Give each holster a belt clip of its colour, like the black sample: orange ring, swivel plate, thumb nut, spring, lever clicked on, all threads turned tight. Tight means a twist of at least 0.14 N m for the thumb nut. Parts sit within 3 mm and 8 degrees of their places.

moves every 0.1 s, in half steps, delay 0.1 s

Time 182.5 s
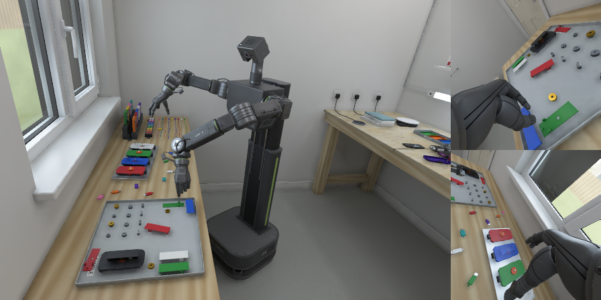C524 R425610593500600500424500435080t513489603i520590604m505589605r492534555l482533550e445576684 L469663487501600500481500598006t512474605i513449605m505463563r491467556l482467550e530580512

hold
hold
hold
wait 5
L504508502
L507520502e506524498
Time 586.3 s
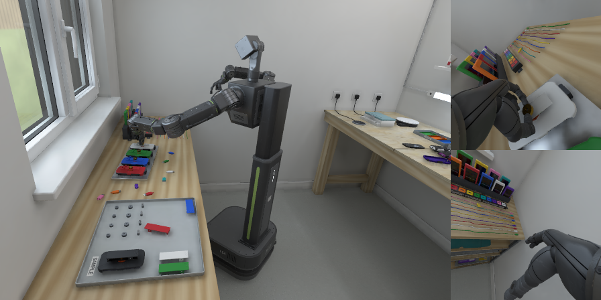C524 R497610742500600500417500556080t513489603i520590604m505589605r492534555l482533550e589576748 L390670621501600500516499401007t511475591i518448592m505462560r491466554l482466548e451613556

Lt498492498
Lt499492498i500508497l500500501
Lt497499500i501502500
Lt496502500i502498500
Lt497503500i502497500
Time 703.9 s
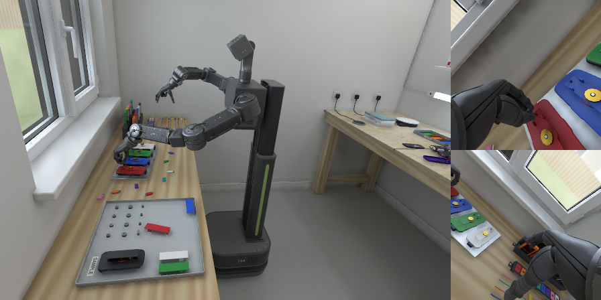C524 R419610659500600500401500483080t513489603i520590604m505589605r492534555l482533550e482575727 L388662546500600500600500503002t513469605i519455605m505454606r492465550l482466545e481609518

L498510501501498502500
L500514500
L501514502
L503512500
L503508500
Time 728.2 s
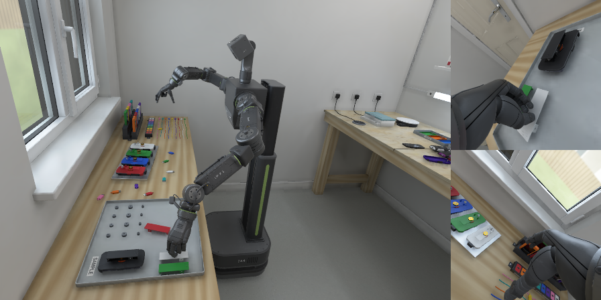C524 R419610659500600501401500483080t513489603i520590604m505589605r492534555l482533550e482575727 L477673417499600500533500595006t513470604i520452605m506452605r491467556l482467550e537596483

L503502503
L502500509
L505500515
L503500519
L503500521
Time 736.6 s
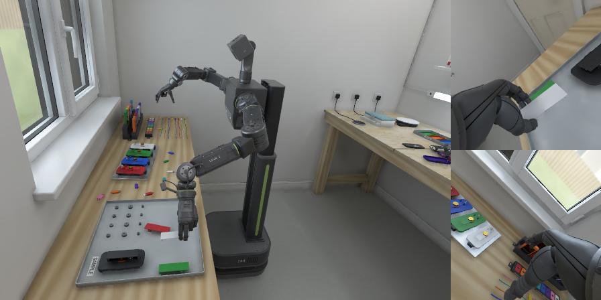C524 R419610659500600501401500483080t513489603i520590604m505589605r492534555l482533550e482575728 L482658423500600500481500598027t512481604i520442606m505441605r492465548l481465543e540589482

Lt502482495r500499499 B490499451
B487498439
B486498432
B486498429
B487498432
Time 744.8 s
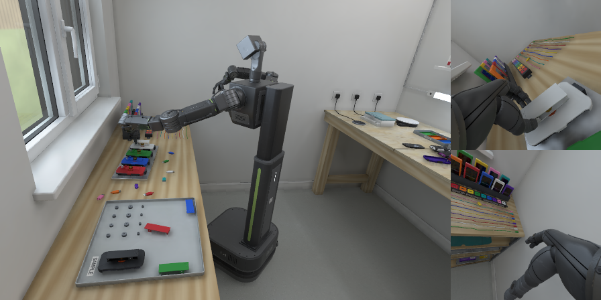C524 R501610740500600500418500558080t513489603i520590604m505589605r492534555l482533550e594575744 L384663620505599514510513401027t512481604i520442605m506441605r492464547l481465542e447608562

L503504500
hold
L503502500497500500500
L503502500492500499500
L503502500486500499500
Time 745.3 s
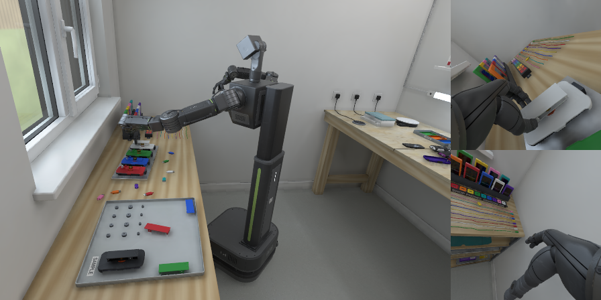C524 R501610740500600500418500558080t513489603i520590604m505589605r492534555l482533550e594575744 L384664620505599513510512401027t512481604i520442605m506441605r492464547l481465542e447609562

L503504503482502497500
L501504504482502497500
L501502504487504500500
L503500503493508501500
L501498502498510501500
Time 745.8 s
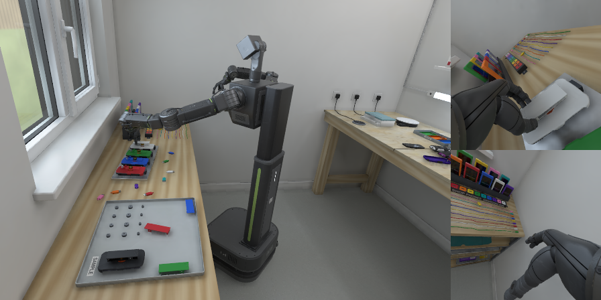C524 R501610740500600500418500558080t513489603i520590604m505589605r492534555l482533550e594575744 L384665620506600502508501400027t512481604i520442605m506441605r492464547l481465542e446607565

L503498500500510500500
L503498500500508500500
L503498500
hold
L503498500500500500500t502488497i499507498m499505498
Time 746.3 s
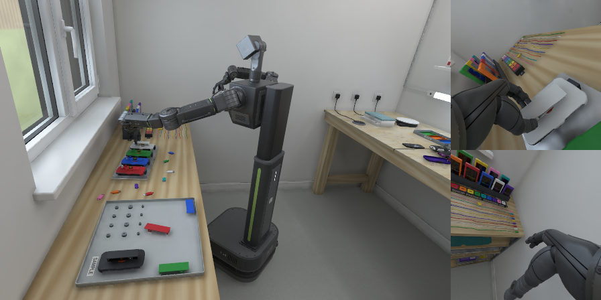C524 R501610740500600500418500558080t513489603i520590604m505589605r492534555l482533550e594575744 L384665620506600501503501400027t512481604i520442605m506441605r492464547l481465542e445607568

Lt500497500i500502500m500501500
Lt500501500i500499500m500499500
Lt500501500i500498500m500498500
Lt500501500i500498500m500498500
Lt500502500i500498500m500497500
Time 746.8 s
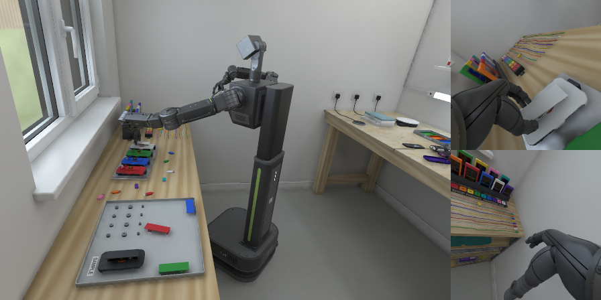C524 R501610740500600500418500558080t513489603i520590604m505589605r492534555l482533550e594575744 L384665621506600501503501400031t512483605i520440605m505440605r492464547l481465542e445607568

Lt500505500i500494500m500495500r500500501l500500501
Lr500501505l501502504
Lt500502500m500497500r500501504l500501503
Ll500501504
Lr500502503
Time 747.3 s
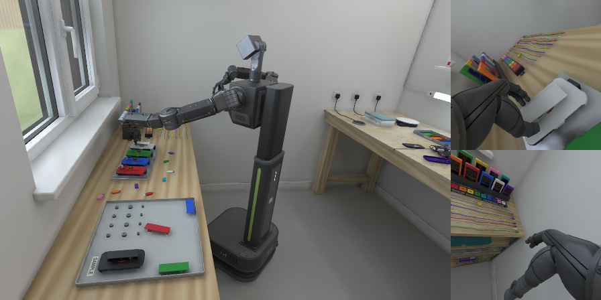C524 R501610740500600500418500558080t513489603i520590604m505589605r492534555l482533550e594575744 L384665621506600501503501400041t512488605i520434605m506434605r492465551l482466546e445607568

Ll500500502
hold
Lr500499502l501501502
Lr500499502l501501502
hold
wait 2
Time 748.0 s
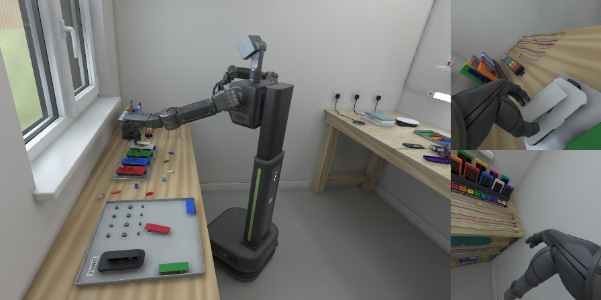C524 R501610740500600500418500558080t513489603i520590604m505589605r492534555l482533550e594575744 L384665621506600501503501400041t512487605i520434605m506434605r492466555l482467550e445607568

Lt500498500i500501500m500501500
L502500499t500494500i500505500m500505500
hold
Lt500495500i500505500m500505500
Lt500495500i500505500m500505500
Lt501500500i500505500m500505500
Lt500497500i500501500m500501500
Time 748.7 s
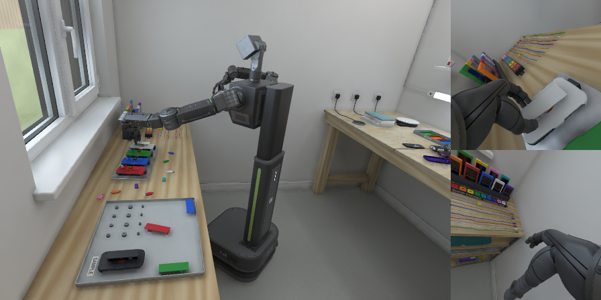C524 R501610740500600500418500558080t513489603i520590604m505589605r492534555l482533550e594575744 L384666620506600501503501400029t512482605i520440606m506440605r492466555l482467550e445607568

Lt501489498i499503499m500503499r500500499l500500499
Lt501482495i499506498m499505497r500500497l500500498
Lt502480494i499508498m499508497
Li499510498m499510497r500500498l501500498
L503496500500498500500t501482495m500510497r500500498l501500498
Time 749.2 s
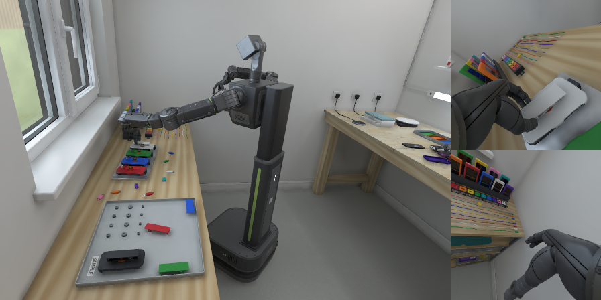C524 R501610740500600500418500558080t513489603i520590604m505589605r492534555l482533550e594575744 L383666620506600501503501400027t513480604i520440605m505440605r492466553l482467548e445607568

L504496499500494500500i499511497r500500498
L504496499500490500500r500500498l500500498
L504498499500488500500
L504498499500486500500i499510498r500500498l500500498
L504498499500488500500
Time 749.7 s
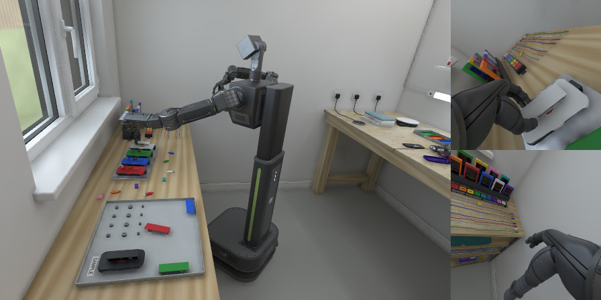C524 R501610740500600500418500558080t513489603i520590604m505589605r492534555l482533550e594575744 L384665621507600501508501400026t513480604i520441605m505441605r492467550l482467545e446607566

L503498500500490500500
L503500500t501483496i499509498m500508498r500499499
Lt501492498i500504499m500504499
Lt501500500i500499500m499500500r500500501
Lt501501500m500499500r500501501
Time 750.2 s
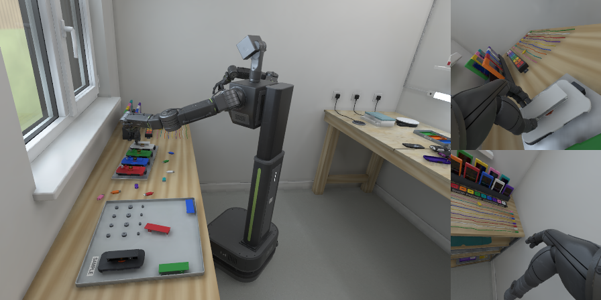C524 R501610740500600500418500558080t513489603i520590604m505589605r492534555l482533550e594575744 L384666621506600502513501401028t512481605i520441605m506440605r492466548l482467544e446607564

Lt501501500i500498500m500498500
Lt500501500i500497500m500498500
Lt500503500i500496500m500496500
Lt500506500i500495500m500495500r500500503l500500501
Lt500505500m500497500l500500503
Ll500500503
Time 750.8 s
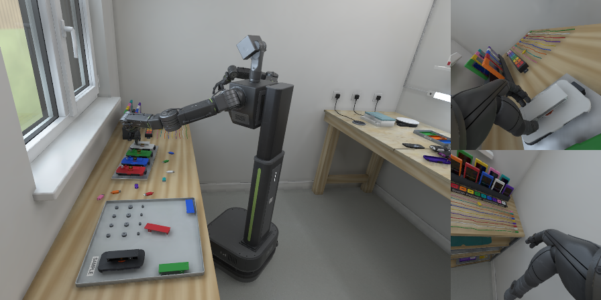C524 R501610740500600500418500558080t513489603i520590604m505589605r492534555l482533550e594575744 L384666621507600502513501401037t512485605i520436606m505435606r492467550l482467544e446607564

Lt501501500r499500502
Lt501500500l500500501
Lr500500502l500500501
Ll500500501
Ll500500501
Lr500499501l500500501
Ll500500502
L502496499500500503500
L502490499498500510500
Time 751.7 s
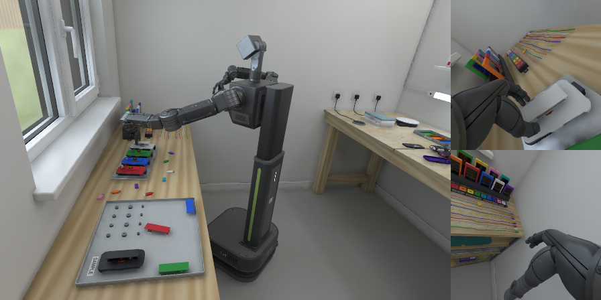C524 R501610740500600500418500558080t513489603i520590604m505589605r492534555l482533550e594575744 L384666621506600502513501401041t513488605i520434605m505434606r492466555l482467550e446607564

L504482499496500514500
L506476500498500513500
L506474500t500496500i500504500m500504500
L507478499t500490500i500510500m500510500e498484488
L510482499t500488500i500512500m500513500
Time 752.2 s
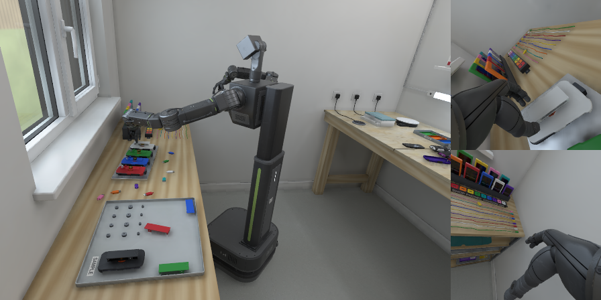C524 R501610740500600500418500558080t513489603i520590604m505589605r492534555l482533550e594575744 L384662621500600500514500401037t513486605i520436606m505437606r492466555l482467550e447606559

L513486500t500488500i500513500m500513500
L517490501t500490500i500506500m500506500
L520494499t500496500i500505500m500504500
L521498500t500499499i500503499m500502499
L518500500t500494498i499505499m500505498r500500499l500500499
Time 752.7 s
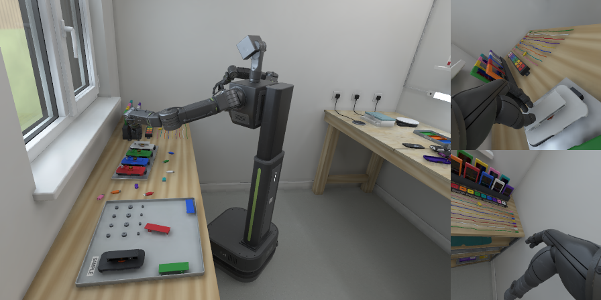C524 R501610740500600500418500558080t513489603i520590604m505589605r492534555l482533550e594575744 L387660621499600500514500401009t513472605i520450606m505450606r492466555l482467550e448604556

L516502500t500498500i500501500m500501500r499500500l501500500
L514504501
L511506501r500500501
L508506501t500501500m500499500
L507506499
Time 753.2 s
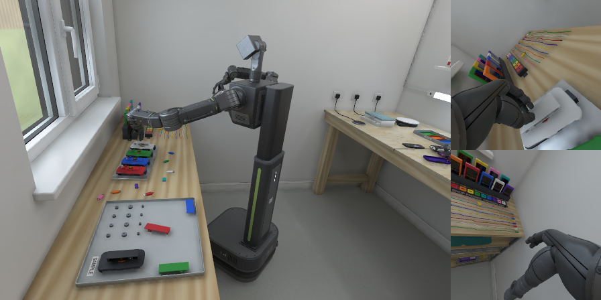C524 R501610740500600500418500558080t513489603i520590604m505589605r492534555l482533550e594575744 L389661621500600500514500401005t513470604i520452605m505452605r492466555l482467550e449604554

L504506499
L503508500
L502510499
L503512500
L503514500
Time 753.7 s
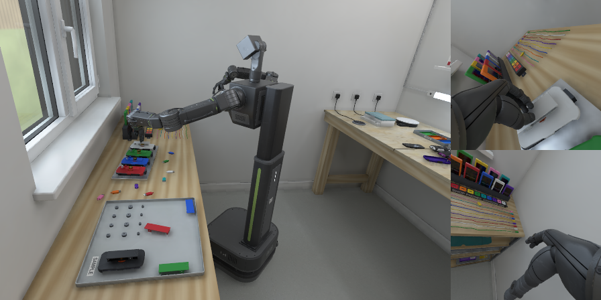C524 R501610740500600500418500558080t513489603i520590604m505589605r492534555l482533550e594575744 L390663621500600500513500401006t513470604i520452605m505451605r492466556l483467550e449604554

L503514500
L502518499i500499500
L502522499
L502526499i500498500
L500528497
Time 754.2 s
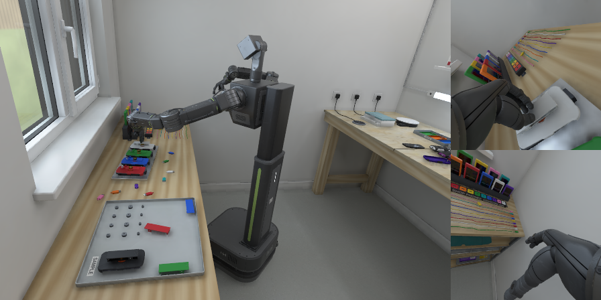C524 R502610740500600500418500558080t513489603i520590604m505589605r492534555l482533550e594575744 L390664621499600501514501401006t512471604i520453605m505452605r492466556l483467550e449605555

L502530499t500498501
L502532499t501497500m500501500
L502534499t501491497i500503499m500504498r500500498l500500499
Lt502486495i499506498m500506497l500500498
Lt502488496i499505499m500504498r500500497
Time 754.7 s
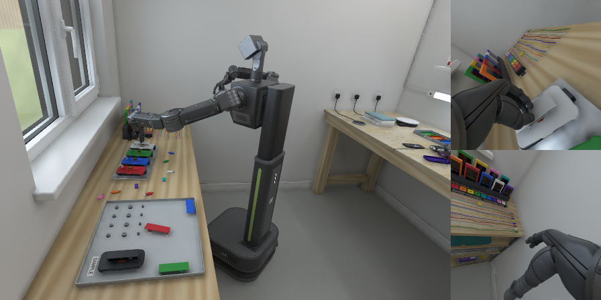C524 R502610740500600500418500558080t513489603i520590604m505589605r492534555l482533550e594575744 L390664621499600500514500401003t512470604i520453604m505454604r492466555l482467550e449605555

L498530501l501500498
L500520503t501504502i501494502m500495502r500500502l500500501
L498510501t501507503i502492503m500495502r500500502
L500506500t501509504i502491503m500496502
Lt501509503i502491503m500497502r500500501l500500501
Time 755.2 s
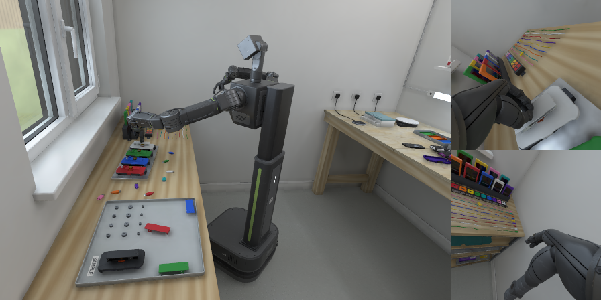C524 R502610740500600500418500558080t513489603i520590604m505589605r492534555l482533550e594576744 L390664621499600500514500401000t512466603i519455604m505453604r492466555l482467549e449606555

Lt501509503
Li501493502
L502500499t500509502
Lt500509502
hold
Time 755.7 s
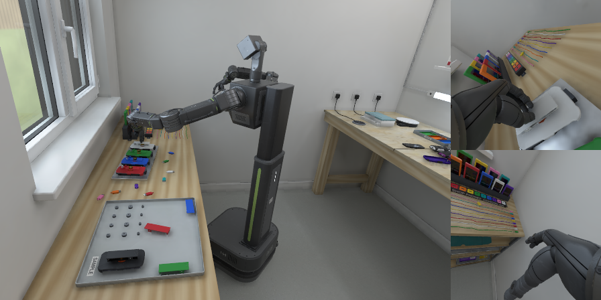C524 R502610740500600500418500558080t513489603i520590604m505589605r492534555l482533550e594575744 L390664621500600500514500401008t513470605i520449606m505451606r492466555l482467550e449605555

L500502497
Li500502500m500501500
Lt499503501i499504499
L502494496t499502500i499504499
L502484496i499503499
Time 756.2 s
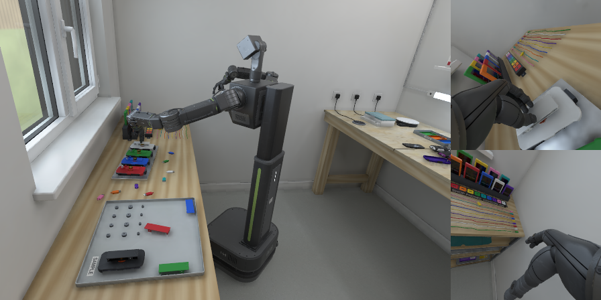C524 R501610740500600500418500558080t513489603i520590604m505589605r492534555l482533550e594575744 L390663622500600500513500401010t513473606i520449606m505452606r492466555l482467550e449605555

L500472497t499501499
L502464499t500497499
L503470500t500496499
hold
L502492499t500498500
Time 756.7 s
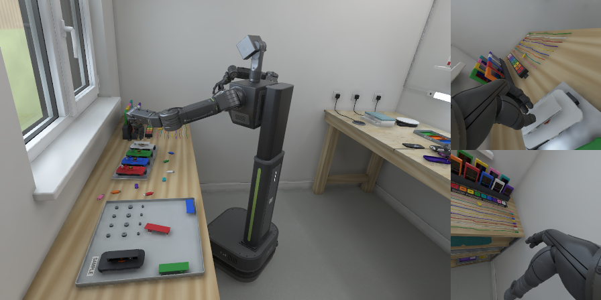C524 R501610740500600500418500558080t513489603i520590604m505589605r492534555l482533550e594575744 L390658621499600500513500401008t513472605i520451605m505452606r492466555l482467550e449603553

hold
Lt500499500
hold
B500500502
B499502509
B497504520
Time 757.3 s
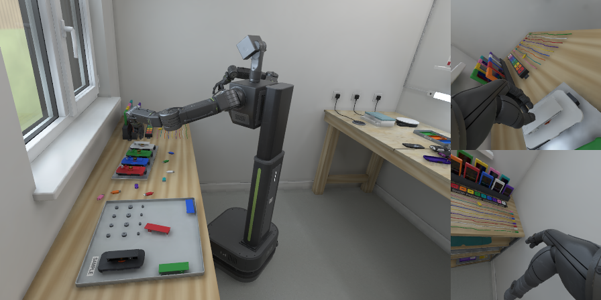C524 R501610740500600500418500557080t513489603i520590604m505589605r492534555l482533550e594575744 L389658621500600500514500401006t513470605i520451605m505452606r492466555l482467550e449603553

B494507533
B492509544
B491511554
B489513563
B488514570
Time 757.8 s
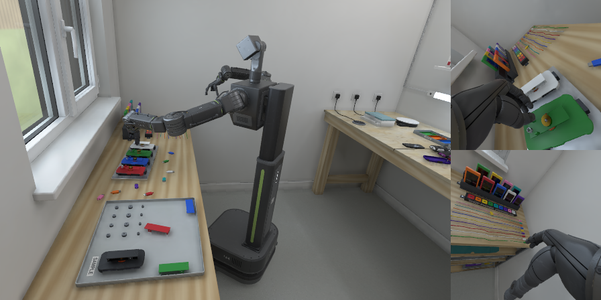C524 R487610726500600500412500547080t513489603i520590604m505589605r492534555l482533550e578575742 L391658595500600500526500403006t513470605i520451605m505452606r492466555l482467550e458603535

B487515576
B486516579
B485516581
B486516581
B486516580
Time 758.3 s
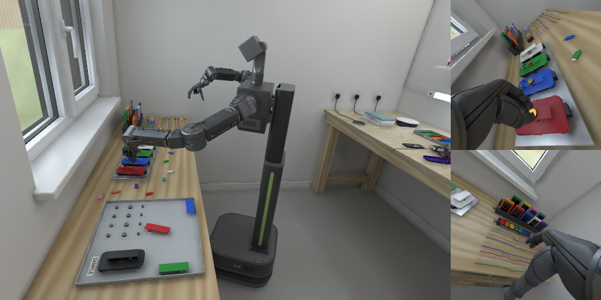C524 R461610692500600500402500521080t513489603i520590604m505589605r492534555l482533550e545575732 L405658539500600500551500414006t513470605i520451605m505452606r492466555l482467550e486603499

B487515576
B488514571
B489512564
B490511555
B492509545
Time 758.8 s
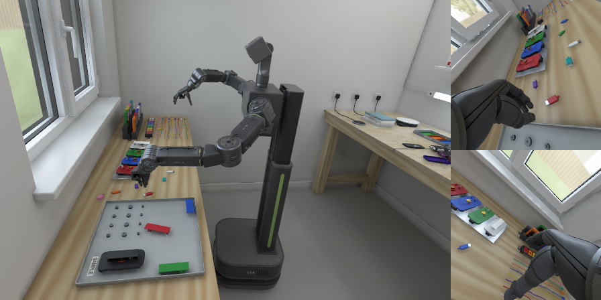C524 R446610652500600501400500494080t513489603i520590604m505589605r492534555l482533550e516575713 L432658490500600500572500431006t513470605i520451605m505452606r492466555l482467550e521603474

B494507534
B496505523
B499502511
hold
hold
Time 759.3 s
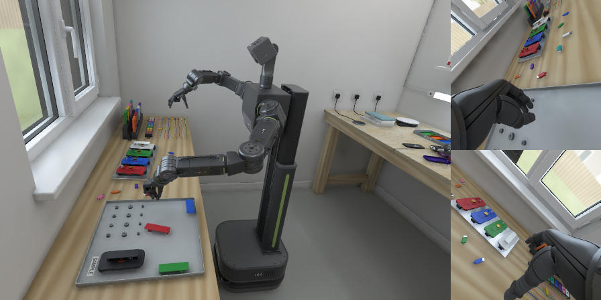C524 R444610635500600501401500483080t513489603i520590604m505589605r492534555l482533550e506575703 L448658472499600500580500439006t513470605i520451605m505452606r492466555l482467550e537603466

hold
hold
hold
hold
hold
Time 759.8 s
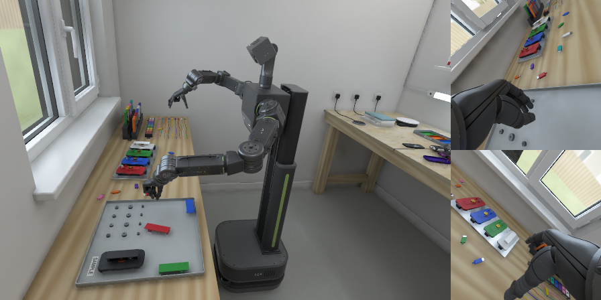C524 R443610635500600500401500483080t513489603i520590604m505589605r492534555l482533550e506575704 L448658472500600500579500439006t513470605i520451605m505452606r492466555l482467550e537603466

hold
hold
hold
L510492484500488500500
L518486466500472500500
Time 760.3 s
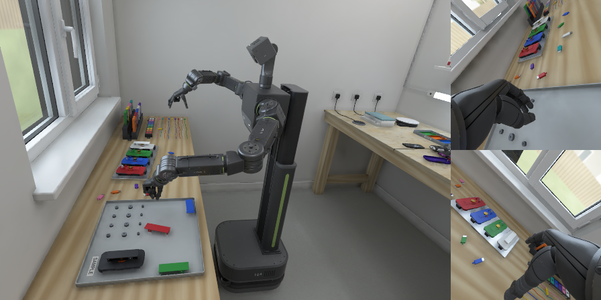C524 R443610635500600500401500483080t513489603i520590604m505589605r492534555l482533550e506575704 L447658472500600500580500439006t513470605i520451605m505452606r492466555l482467550e537603466

L532484441500452500500
L541486425500438500500
L547488413500430500500
L547490407500426500500
L547494407500424500500
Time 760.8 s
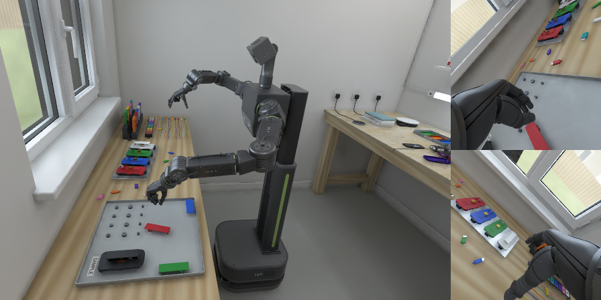C524 R443610635500600500401500483080t513489603i520590604m505589605r492534555l482533550e506575704 L454656459500600500596500472006t513470605i520451605m505452606r492466555l482467550e547599462

L547496407500424500500
L547496407498424501500
L547498407498424501500
L547498404498422501500
L547498404500422500500
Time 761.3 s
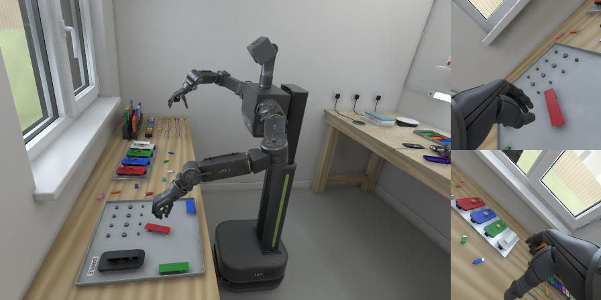C524 R443610635500600500401500483080t513489603i520590604m505589605r492534555l482533550e506575704 L463655439500600500597500526006t513470605i520451605m505452606r492466555l482467550e556594459

L546500406500422500500
L549502406500422500500
L549508406498422501500
L547512407497424500500
L545520411497426500500
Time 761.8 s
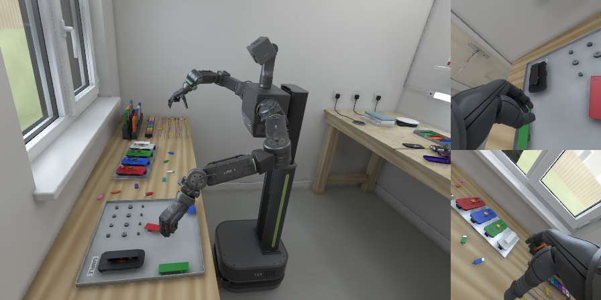C524 R443610635500600501401500483080t513489603i520590604m505589605r492534555l482533550e506575704 L472656420500600501569500572006t513470605i520451605m505452606r492466555l482467550e559593459

L540524418499432498500
L532530439500448500500e464518507
L522528458500464500500
L512520480499480498500
L506510492
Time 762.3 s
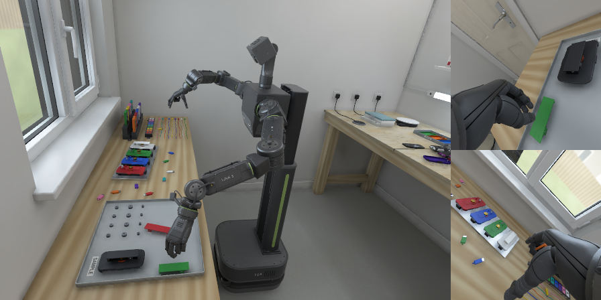C524 R443610635500600501401500483080t513489603i520590604m505589605r492534555l482533550e506575704 L479661405500600501536500593006t513470605i520451605m505452606r492466555l482467550e553596460

hold
hold
hold
L503508503
L505520503500498503500
L505534503
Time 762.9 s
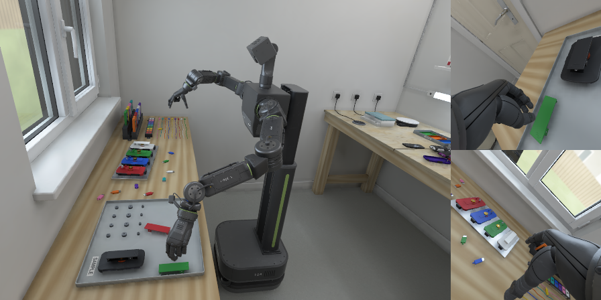C524 R443610635500600501401500483080t513489603i520590604m505589605r492534555l482533550e506575704 L479663405501600500534500594006t513470605i520451605m505452606r492466555l482467550e552597461

L505540503
L503540503500500500500
L503534503
L501524502
L503516503
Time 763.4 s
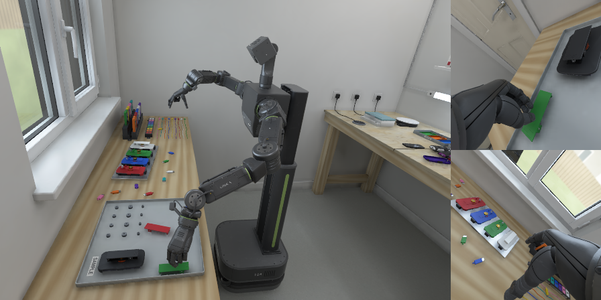C524 R443610635500600501401500483080t513489603i520590604m505589605r492534555l482533550e506575704 L480670405500600500533500594006t513470605i520451605m505452606r492466555l482467550e550600462

L501512502
L503508500
L501506502
hold
L501500507
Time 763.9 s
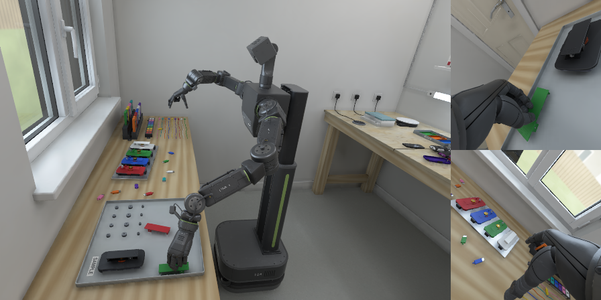C524 R443610635500600501401500483080t513489603i520590604m505589605r492534555l482533550e506575704 L480673405500600500533500594006t513470605i520451605m505452606r492466555l482467550e549602462

L500500513
L499500517m500499500
L498500520
L497500521t500501500
L497500521m500499499
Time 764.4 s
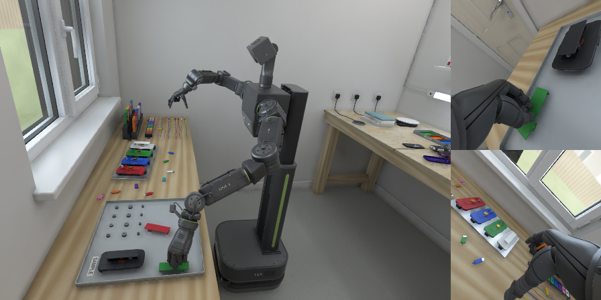C524 R443610635500600501401500483080t513489603i520590604m505589605r492534555l482533550e506575704 L479673407500600500533500594005t513469604i520451605m505451605r492466555l482467550e550601462

L497500521
L498500520i501500500
L499498514m500500501
L499494508t500503500i501496500m500497501
L501486504t500509500i501489500m500492500
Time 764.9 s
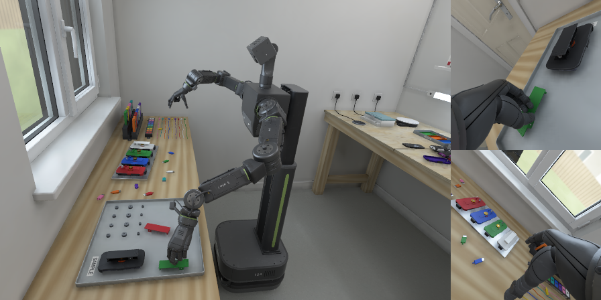C524 R443610635500600501401500483080t513489603i520590604m505589605r492534555l482533550e506575704 L479673411500600500533500594006t512470604i520452605m505450605r492466555l482467550e551601462

L501476502t500514500i500484500m500487500
L503468500t500516500i499484500m500485500
L503462500i499490500
L501462502
L501464502i500499500
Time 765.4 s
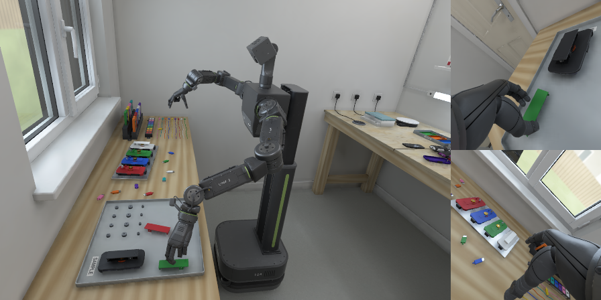C524 R443610635500600501401500483080t513489603i520590604m505589605r492534555l482533550e506575704 L479669411500600500533500594041t512487605i520433605m505434605r492466555l482467550e553599461

L501470502
L503478503
L501484502
hold
L501494502
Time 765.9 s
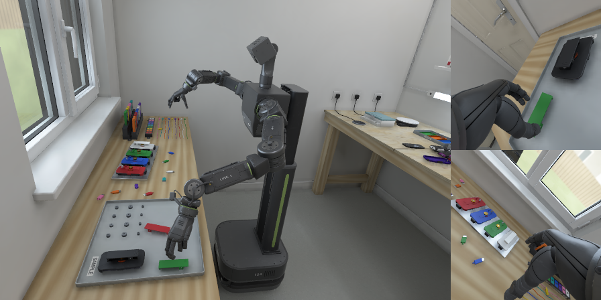C524 R443610635500600501401500483080t513489603i520590604m505589605r492534555l482533550e506575704 L479664411500600500533500594044t512489604i520432605m505432605r492466555l482467550e554597460

hold
hold
L505492503500488500500
L510488502500474500500
L514488504500458500500
L518492506499446498500
